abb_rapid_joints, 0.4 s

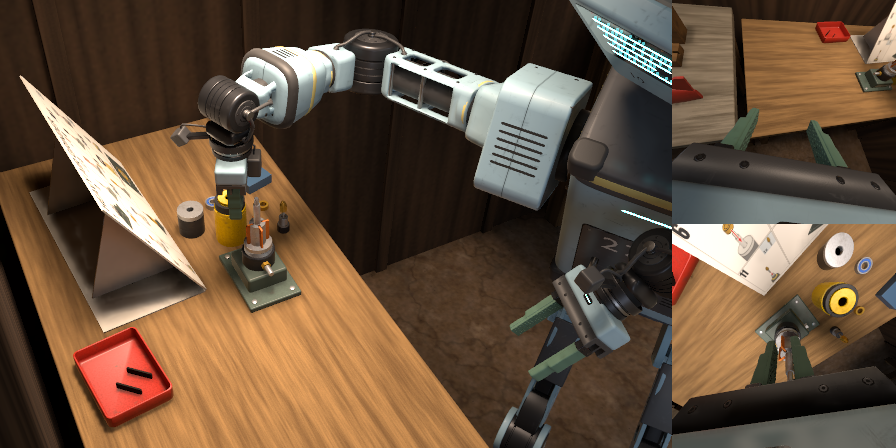R joints -47 69 83 99 -94 99 -132, 267 -664 174, 0 0 -100, -86 -51 0, 20. L joints 136 5 -102 130 50 -62 -88, 343 -126 226, 45 -55 -70, -78 -63 -1, 68. Torso joints 413. Base. Camera 1080 -54 1078, -65 -34 -68, -49 87 4
T_ROB_R: MoveAbsJ [-47.4,69.2,82.7,99.0,-94.3,99.4,-132.1], vmax, fine, tool0;
T_ROB_R: g_MoveTo 20.1;
T_ROB_L: MoveAbsJ [136.4,4.6,-102.0,130.5,49.9,-62.4,-88.1], vmax, fine, tool0;
T_ROB_L: g_MoveTo 68.1;
Set_torso [412.7];
Set_base [0.0,0.0,0.0];

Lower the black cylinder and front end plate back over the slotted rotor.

T_ROB_R: MoveAbsJ [-47.4,69.4,85.3,94.5,-94.7,101.5,-106.3], vmax, fine, tool0;
T_ROB_R: g_MoveTo 69.7;
T_ROB_L: MoveAbsJ [136.2,4.6,-102.2,130.4,49.7,-62.4,-88.0], vmax, fine, tool0;
Set_torso [413.9];
Set_base [0.1,-0.3,0.0];
